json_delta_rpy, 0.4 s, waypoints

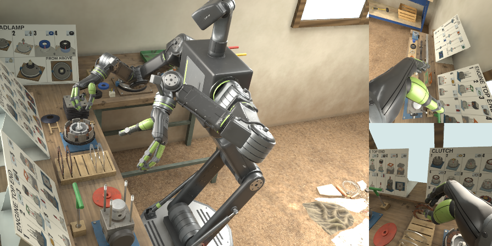R 499 -99 254, 17 67 -72, 98 -4 19, 13, tips 15 33 124, 24 61 126, 6 61 126, -10 40 66, -21 39 59. L 475 389 430, 79 -3 -61, 19 -94 29, 96, tips 15 12 123, 21 -106 124, 4 -106 125, -13 -107 122, -28 -104 102. Base. Camera 808 1262 1186, -40 -72 -57, -91 40 14

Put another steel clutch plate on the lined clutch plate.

{"right": {"position": {"x": -53.8, "y": 1.7, "z": -20.0}, "rotation": {"roll": -7.6, "pitch": 12.1, "yaw": 0.4}, "thumb": {"thumb_x": 0.1, "thumb_y": -0.2, "thumb_z": 0.0}, "ring": {"ring_x": 0.0, "ring_y": 0.1, "ring_z": -0.5}, "little": {"little_x": 0.6, "little_y": 0.2, "little_z": -0.6}}, "left": {"position": {"x": 0.1, "y": 0.1, "z": 0.0}}, "base": {"forward": -0.2, "left": -0.5, "turn_left": -0.1}}
